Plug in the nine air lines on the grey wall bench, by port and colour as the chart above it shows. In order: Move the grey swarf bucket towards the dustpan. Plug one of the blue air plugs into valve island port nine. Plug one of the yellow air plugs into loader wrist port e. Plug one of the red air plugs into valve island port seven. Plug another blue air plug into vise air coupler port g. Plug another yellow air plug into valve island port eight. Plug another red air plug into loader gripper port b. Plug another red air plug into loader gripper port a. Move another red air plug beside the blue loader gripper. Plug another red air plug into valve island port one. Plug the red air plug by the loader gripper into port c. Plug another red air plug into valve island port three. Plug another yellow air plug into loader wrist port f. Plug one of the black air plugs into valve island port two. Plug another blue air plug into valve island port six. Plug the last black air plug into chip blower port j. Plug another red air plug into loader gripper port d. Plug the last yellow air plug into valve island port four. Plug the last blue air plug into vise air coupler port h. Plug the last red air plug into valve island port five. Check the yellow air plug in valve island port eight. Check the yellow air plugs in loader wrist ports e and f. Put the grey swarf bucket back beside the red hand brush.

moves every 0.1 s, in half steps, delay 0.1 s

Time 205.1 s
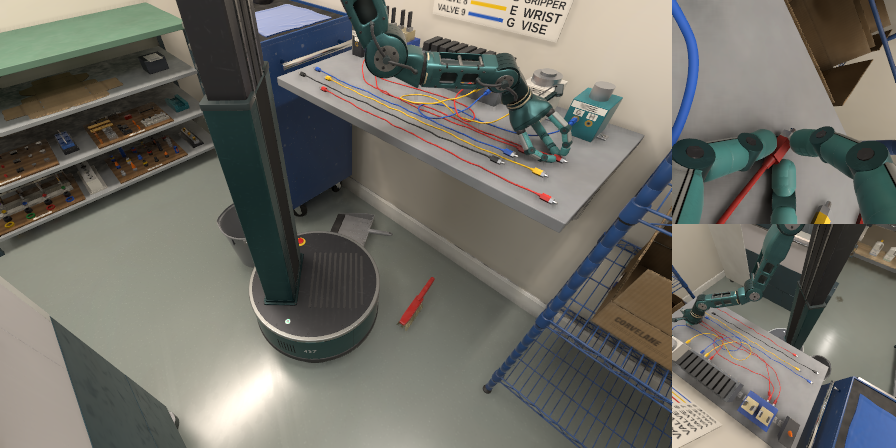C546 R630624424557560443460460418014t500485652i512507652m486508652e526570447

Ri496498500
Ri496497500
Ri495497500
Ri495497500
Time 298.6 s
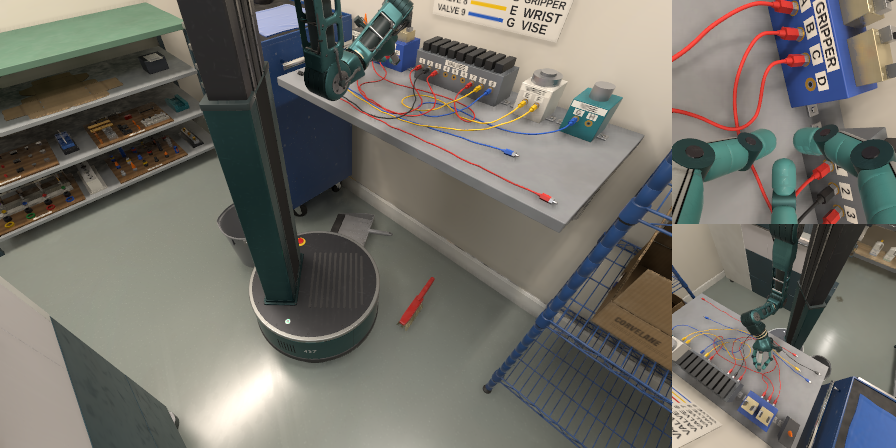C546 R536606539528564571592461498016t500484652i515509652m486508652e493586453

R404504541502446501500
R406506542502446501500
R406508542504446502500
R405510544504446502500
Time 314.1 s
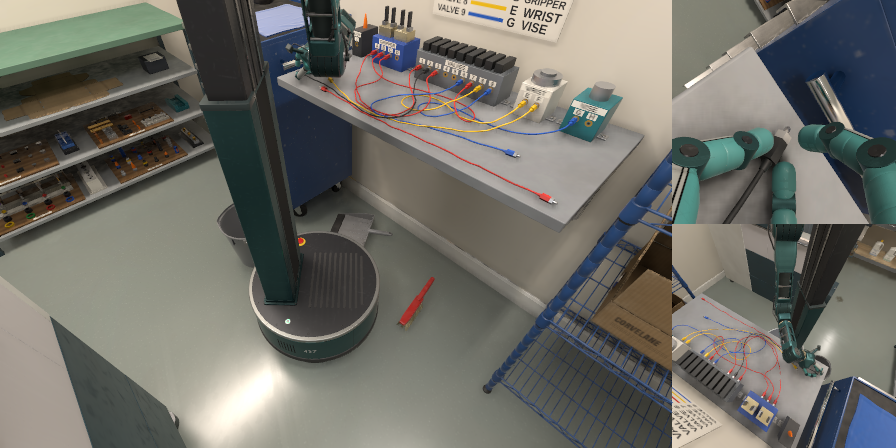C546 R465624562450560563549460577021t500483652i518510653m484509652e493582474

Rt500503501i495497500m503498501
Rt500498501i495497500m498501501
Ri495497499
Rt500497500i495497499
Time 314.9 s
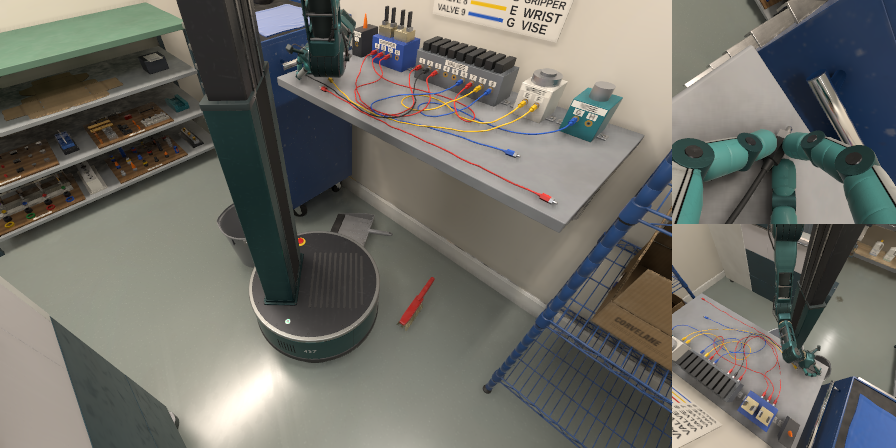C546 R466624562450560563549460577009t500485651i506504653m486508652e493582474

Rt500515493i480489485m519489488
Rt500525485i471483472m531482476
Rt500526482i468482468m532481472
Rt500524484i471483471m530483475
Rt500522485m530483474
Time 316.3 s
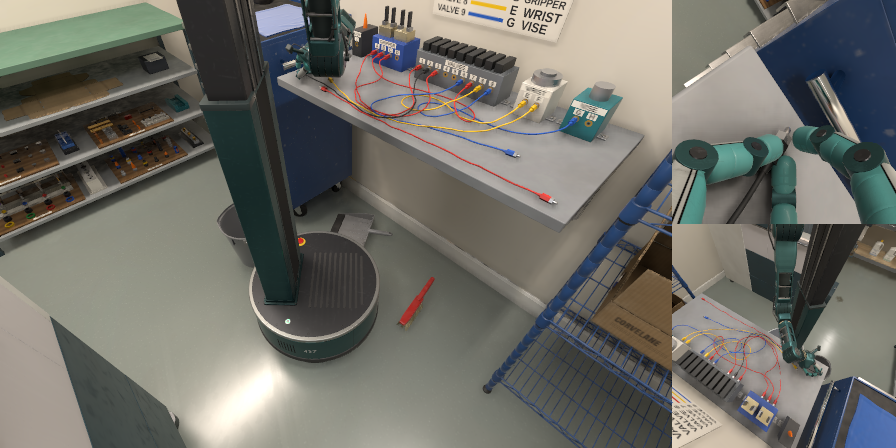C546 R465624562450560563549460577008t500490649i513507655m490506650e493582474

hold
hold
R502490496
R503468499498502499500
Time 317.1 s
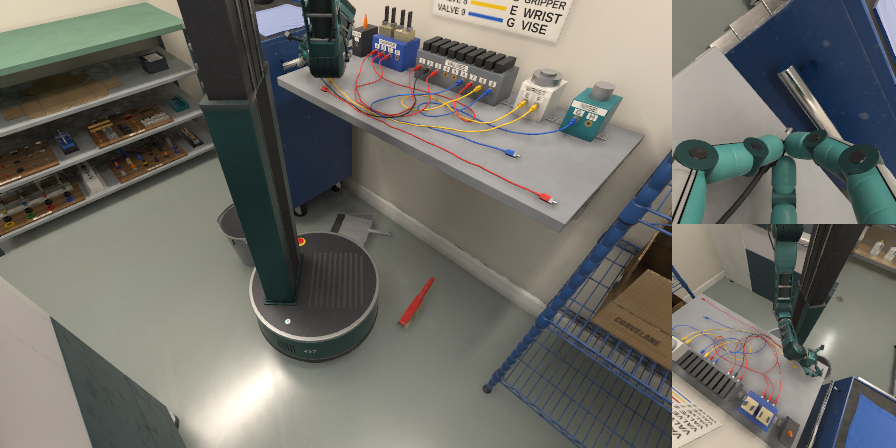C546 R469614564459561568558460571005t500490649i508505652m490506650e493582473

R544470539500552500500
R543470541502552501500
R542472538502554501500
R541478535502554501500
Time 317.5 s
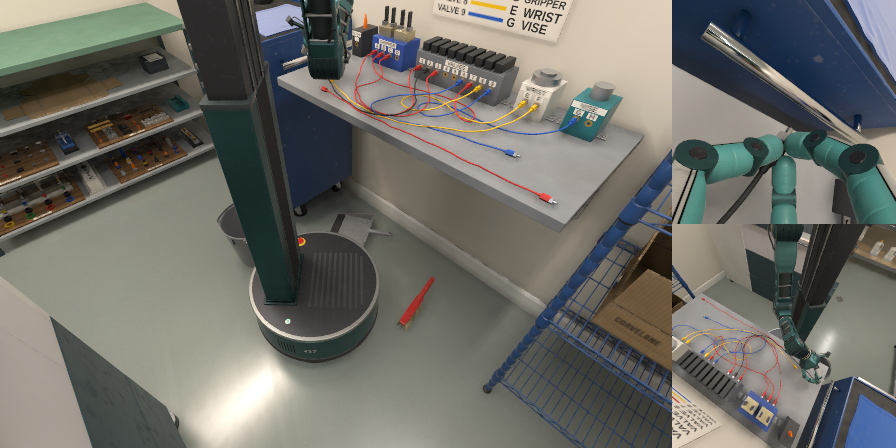C546 R479608573486561578580460545005t500490649i508505652m490506650e492583472

R541484535500552500500
R540492535500552500500
R540498533500554500500
R538504532501554498500
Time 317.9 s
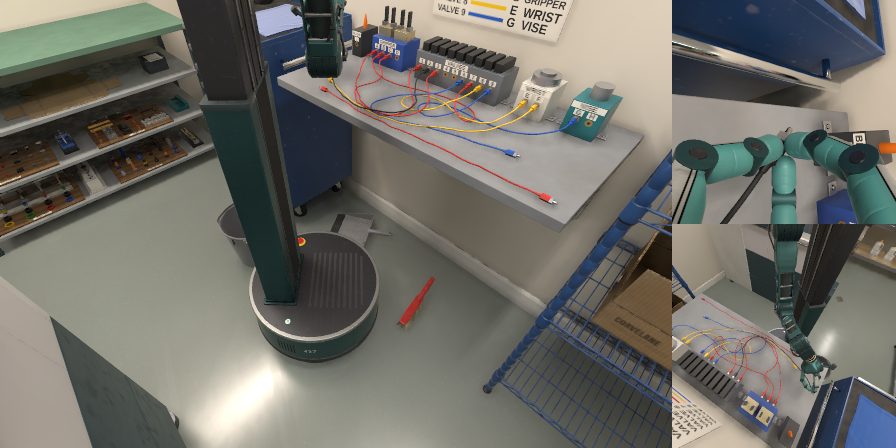C546 R488605580516561578591461512004t500490649i508505652m490506650e491582474

R538506532501552498500
R538506532500552500500
R536510529499548502500
R534514528499544502500
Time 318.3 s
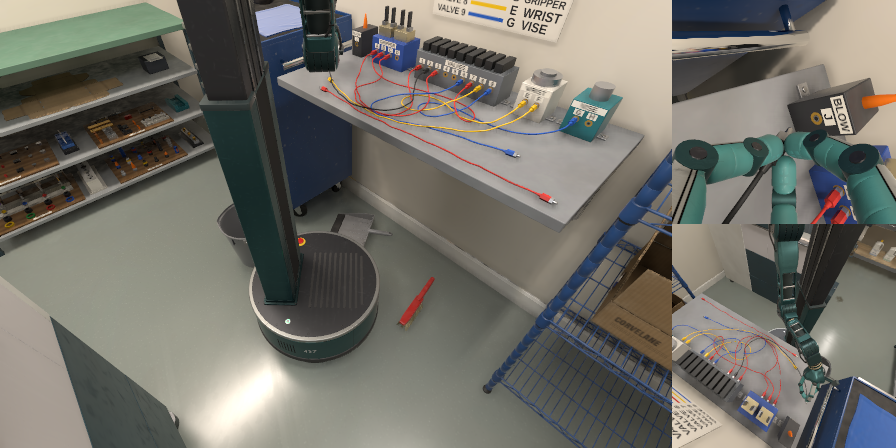C546 R497606586543561566589460478004t500490649i508505652m490506650e489581479

R529520523497536503500
R525522522497530503500
R525522522496522505500
R527522523497518503500
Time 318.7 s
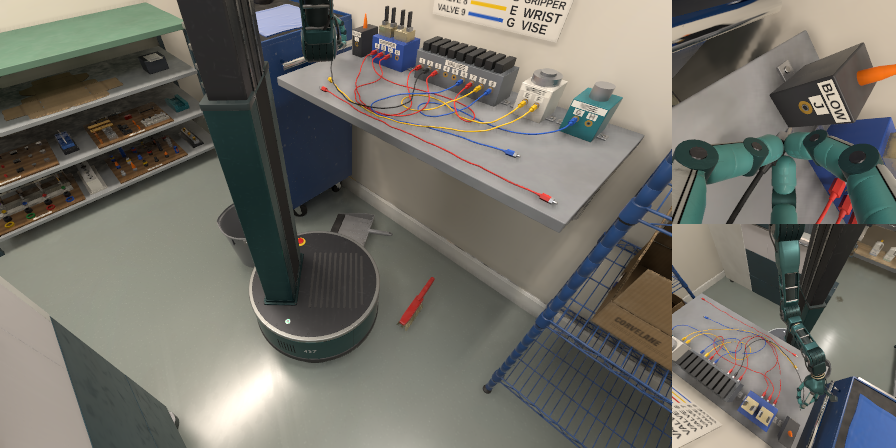C546 R503611591557563552582461458004t500490649i508505652m490506650e487577487

R531518524
R527514523500504500500
R518508514
hold
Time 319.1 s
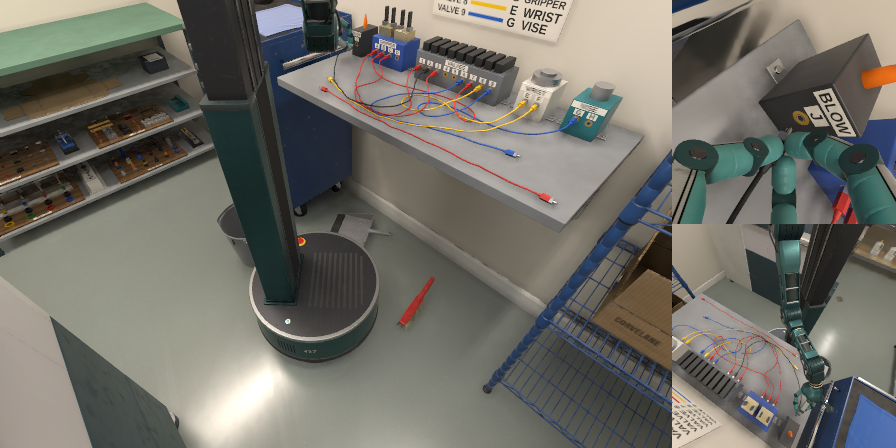C546 R509614596560564548579462453004t500490649i508505652m490506650e489574493

hold
hold
hold
hold
R501502498
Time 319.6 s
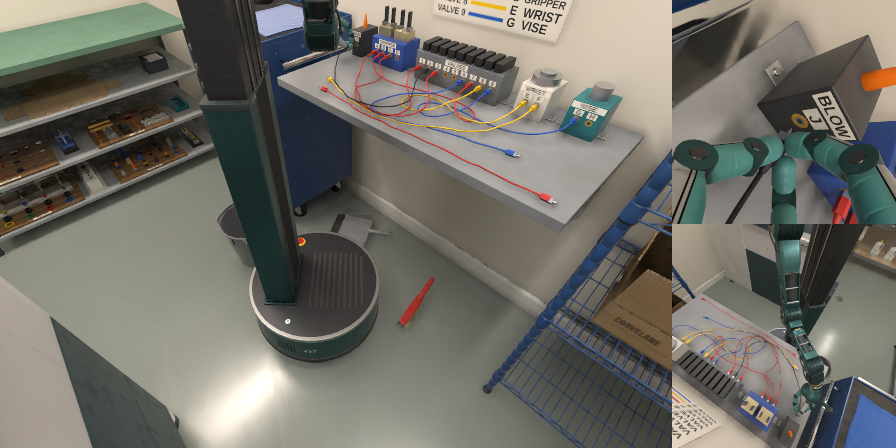C546 R509614596560564548579462453004t500490649i508505652m490506650e489573494

hold
hold
hold
R503498503499504502500
R508498508499510502500
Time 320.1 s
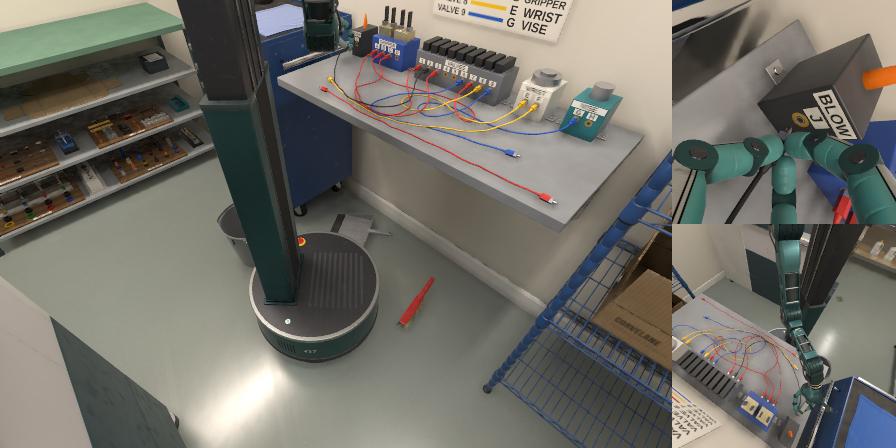C546 R509614596560564548579462453004t500490649i508505652m490506650e489573494

R514498513
R516498513500506500500
R516500513
R516498513
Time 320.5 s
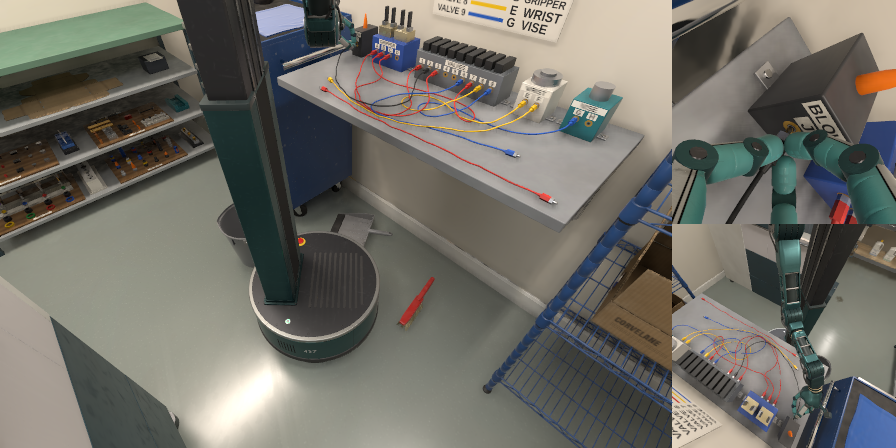C546 R512614598562565544577462449004t500490649i508505652m490506650e489571497

R519498517
R523496518
R523496518
hold
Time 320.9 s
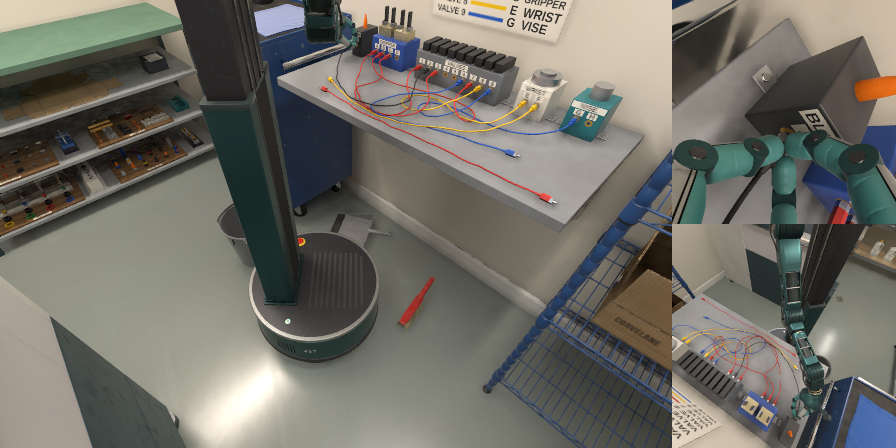C546 R513614599561566544577462449004t500490648i508505652m489506650e490570499

Ri499500500
R515498511i501501501
R514498508i502501502
R506500502
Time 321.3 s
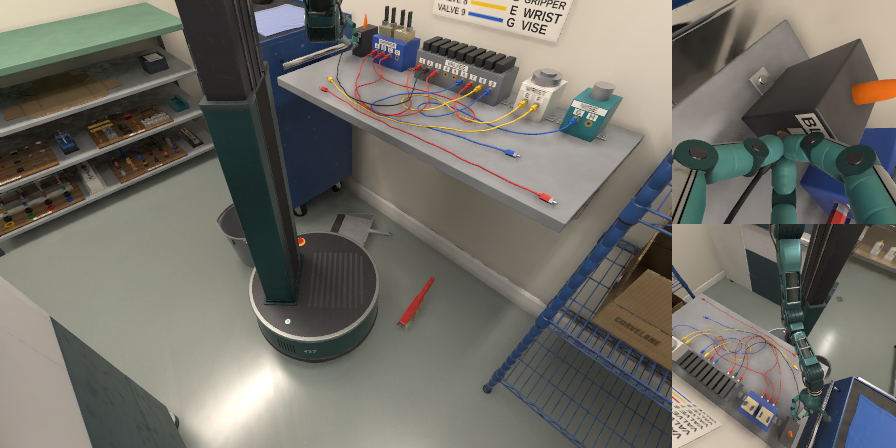C546 R513614600561566544577462449003t500490648i506504652m489506650e490569500

R498500495i503502502
R496500494
hold
R495500496
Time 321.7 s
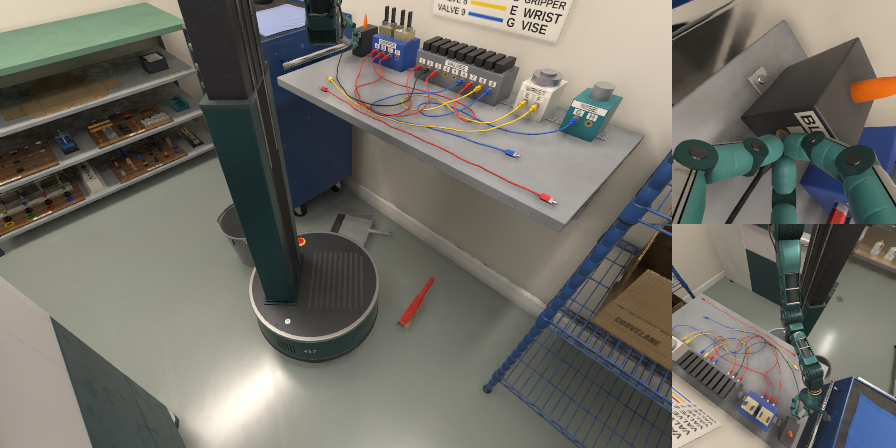C546 R513614599562565544577462449004t500490649i507504653m490506650e490570498

hold
Rt500516490i500500499m524486482
Rt500506497i499500500m509495495
R496500494t500499500i501500500m499500500
Rt500499500m499501500
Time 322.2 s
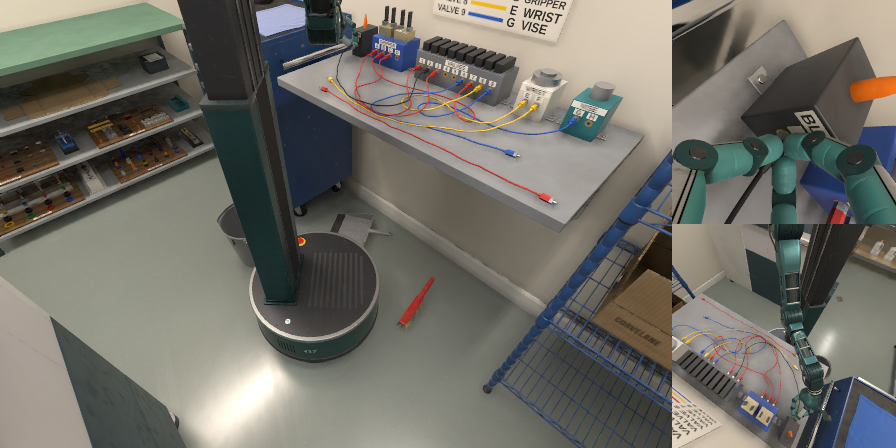C546 R513614599562565544577462448004t500490649i507504653m489506650e490570498

R495502496t500498500i502501500m498501500
R495502496t500498500i503502500m498501500
Rt500494501i506503500m495503500
Rt500490502i510506500m493504501
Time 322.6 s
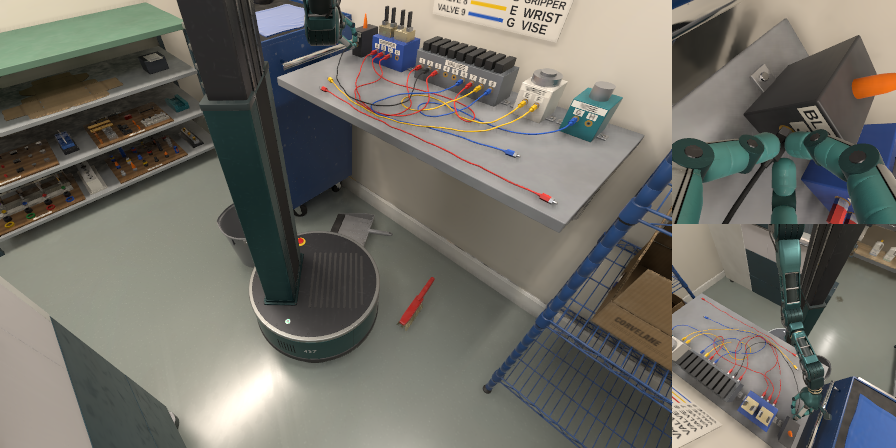C546 R512614598562565544577462449009t500487649i509505653m487507651e490571498

Rt500488503
Rt500493502m498501501
Rt500499501m500500501
R502498501t500503501
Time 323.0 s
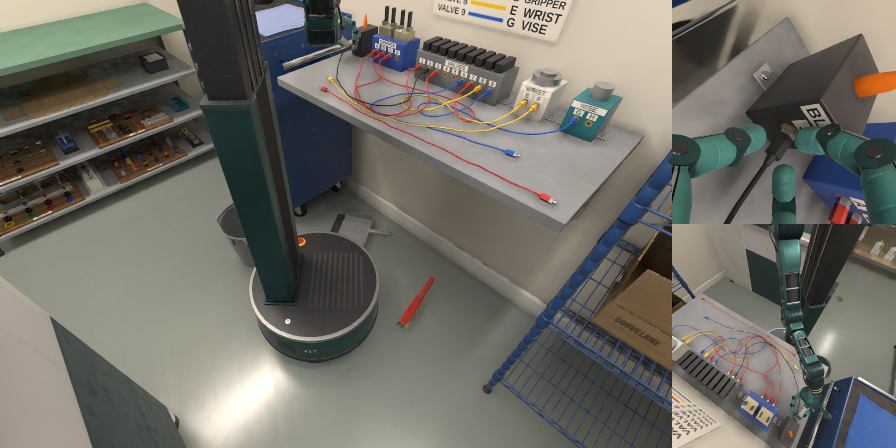C546 R512614598562565544577462449026t500476652i516509652m481511652e489571498

R502500501i503502501
Ri504502501e500488500
Re500476500
Ri504502501e501466503
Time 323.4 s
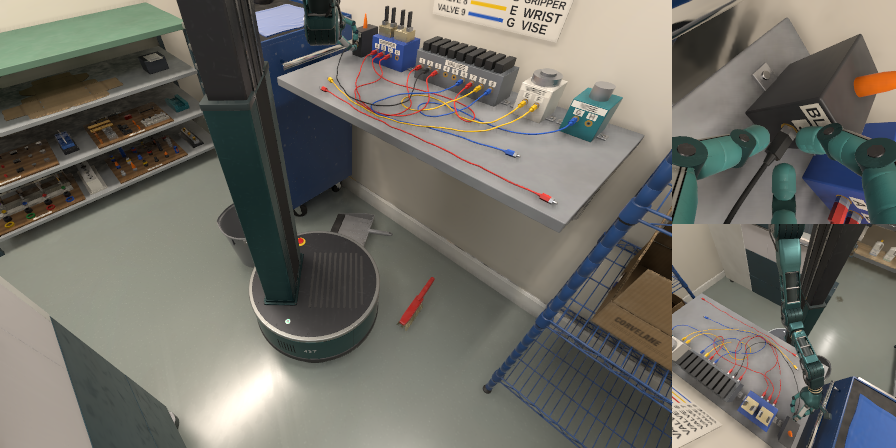C546 R512614598562565544577462449024t500479653i517510652m482510652e489570497

Ri504503501e501462503
Re500458504
Ri505503502e501456507
Re501454507
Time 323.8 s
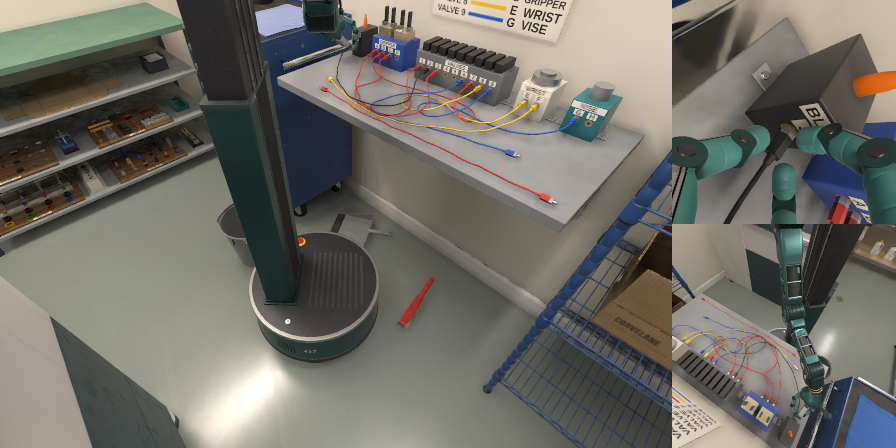C546 R512614598562565544577462449024t500479653i517510652m482510652e489563498

Re500456509
Ri505503502e500462509
Re501470507
R504498502
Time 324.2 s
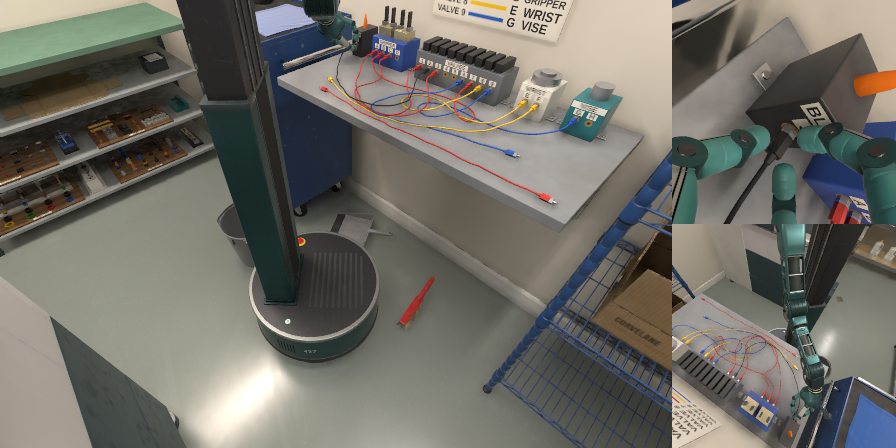C546 R512614598562565544577462449025t500479653i518510652m482510652e489553500

hold
hold
Ri505503502
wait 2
R494482493
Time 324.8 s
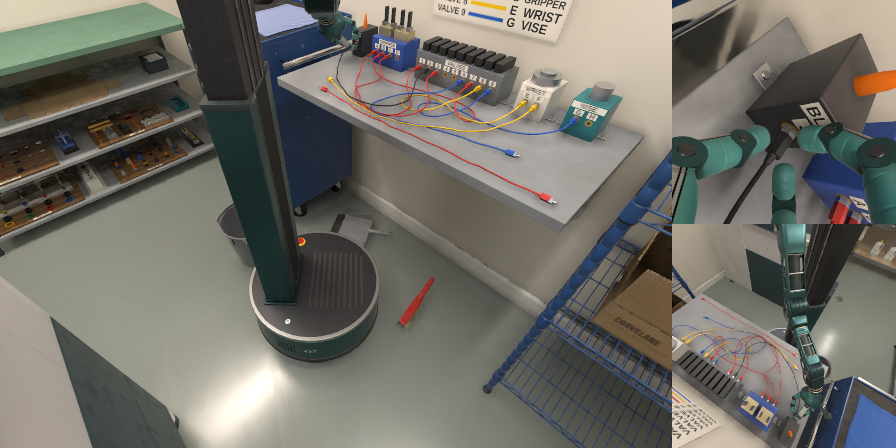C546 R512614598562565544577462449025t500479653i518510652m482510652e489553500

R482464481500494500500i506503502
R468458458500480500500i504502501
R460466432500466500500i498499499
R466480411500454500500i496498498
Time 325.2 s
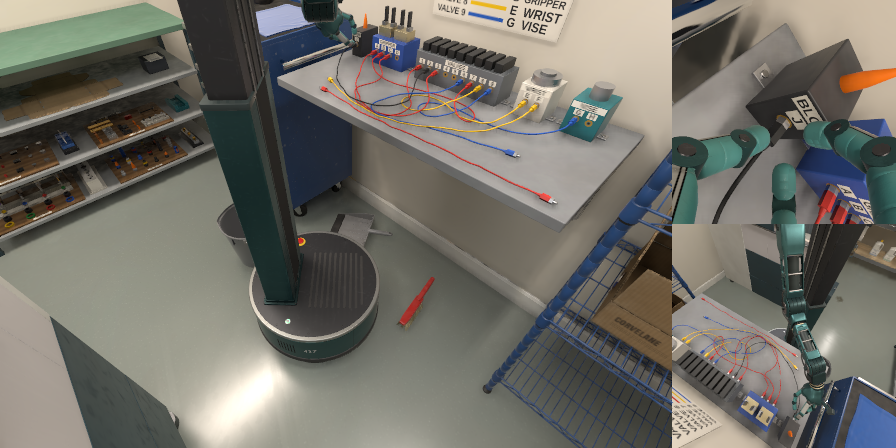C546 R509609595559565548580462453029t500479653i523513654m482510652e489557492

R480492400500448500500
R488500397500446500500
R487502399501446498500
R487502399501446498500
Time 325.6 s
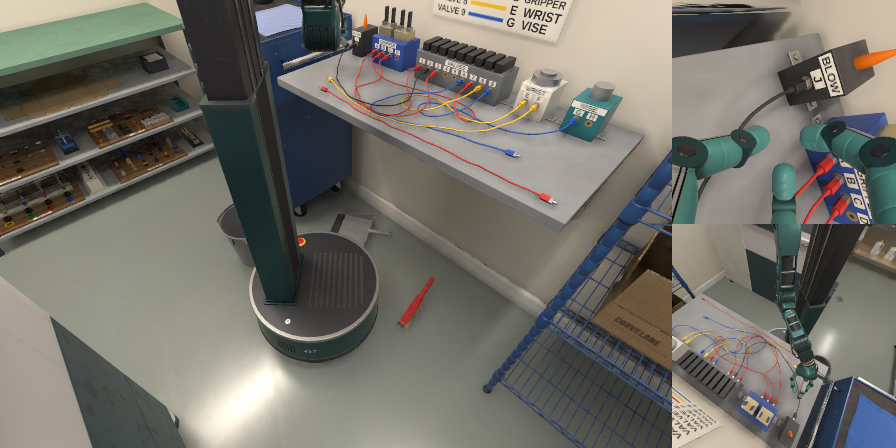C546 R503606576539565565591462483026t500479653i519511652m482510652e491567469

R485502398502446496500
R486504400504446495500
R486508400509446493500
R488512403515448491500
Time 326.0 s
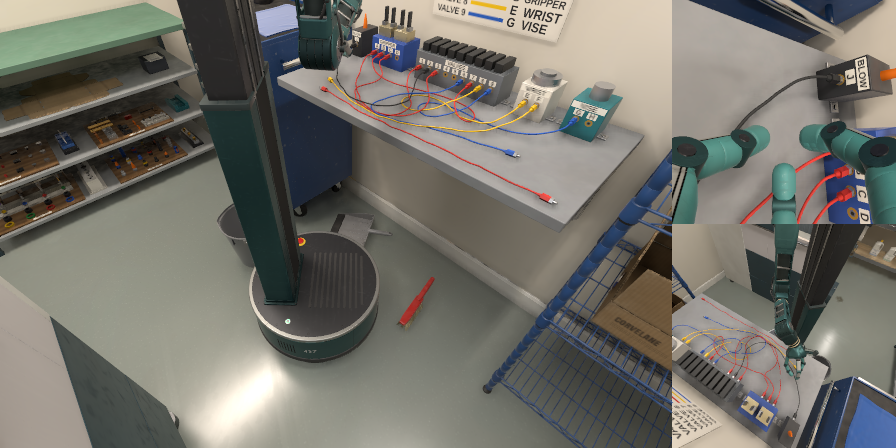C546 R499606553509562578589459522026t500479653i519511652m482510652e488569447

R489514406519450491500
R488514408520450494500
R488514408521450496500
R487516409521452496500
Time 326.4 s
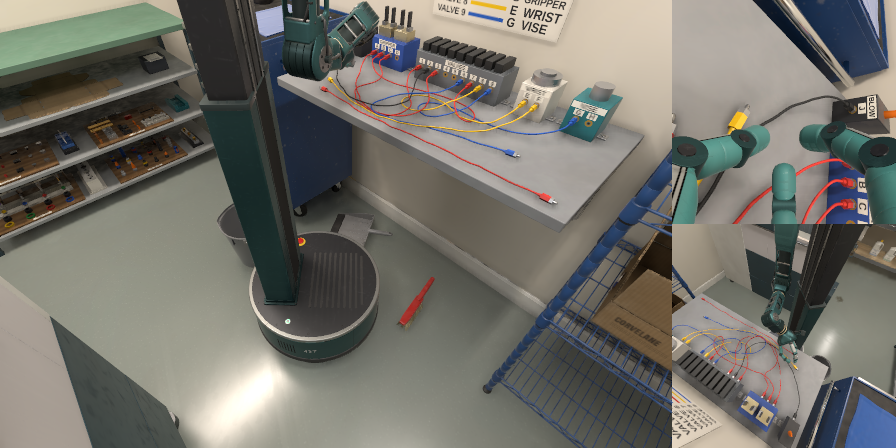C546 R496608536487552584576451542026t500479653i519511652m482510652e483568439

R488520416520458498500
R492534442513470499500
R495544472506484501500
R498534490
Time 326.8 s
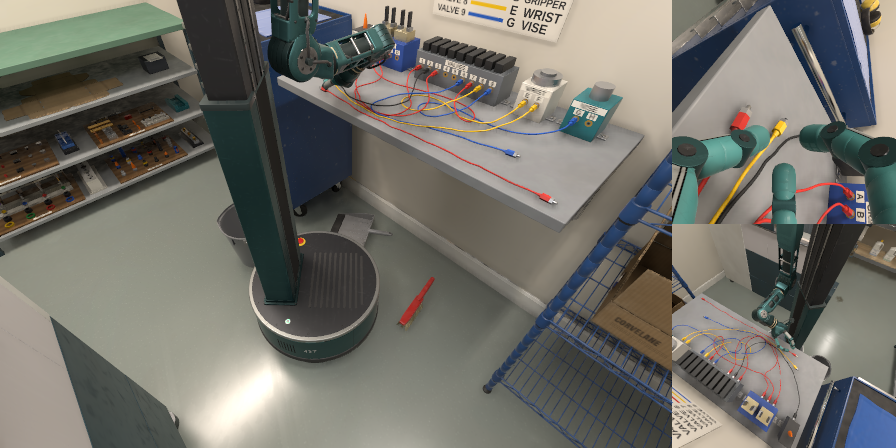C546 R493612520463541583561443555026t500479653i519511652m482510652e477567439

hold
hold
hold
R493506510491498500500
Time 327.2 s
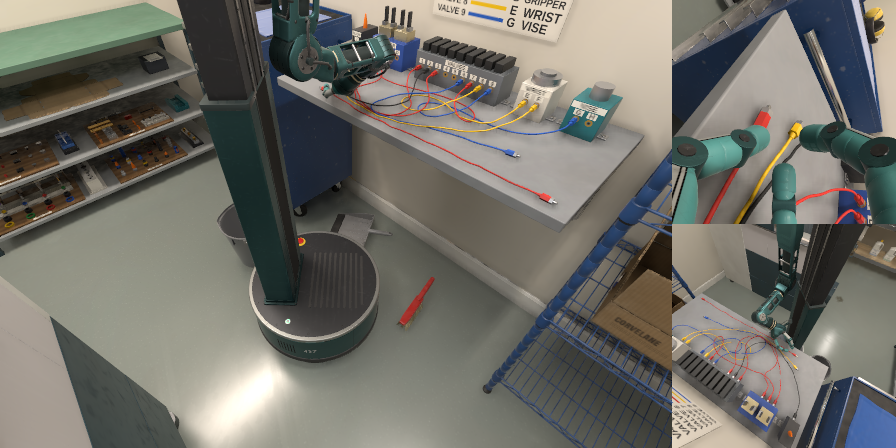C546 R493616519461540583560443556026t500479653i519511652m482510652e477568439

R488512523482496501500
R483516534474496500500
R481520538470496500500
R481522533472496499500
